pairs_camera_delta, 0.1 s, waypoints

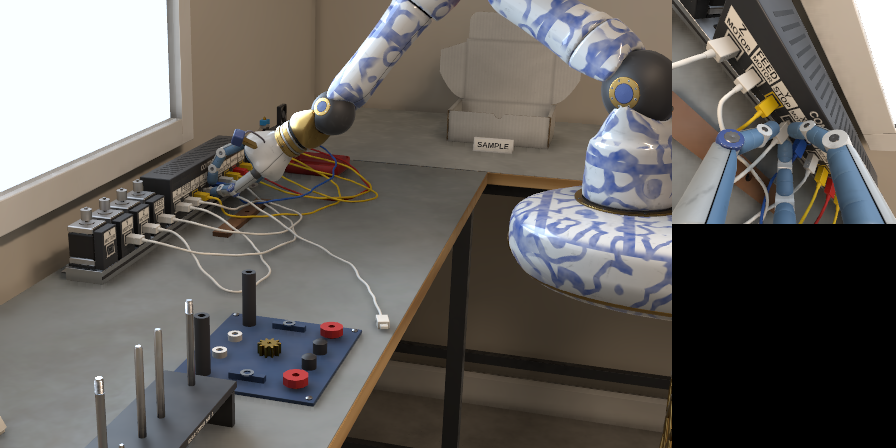R -206 -68 1737, -80 46 38, 1 -63 78, 14, tips 0 -15 147, 11 7 146, -14 10 147. Base. Camera 527, 2 -95 -31

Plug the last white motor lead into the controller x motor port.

position x=+0 y=+0 z=+1 rotation rx=+0.2 ry=+0.2 rz=+0.3 grip=-14 thumb thumb_x=+0 thumb_y=+5 thumb_z=-2 index index_x=+0 index_y=-1 index_z=-1 middle middle_x=+3 middle_y=-3 middle_z=-1 | base forward=+0 left=+1 turn_left=+0.0
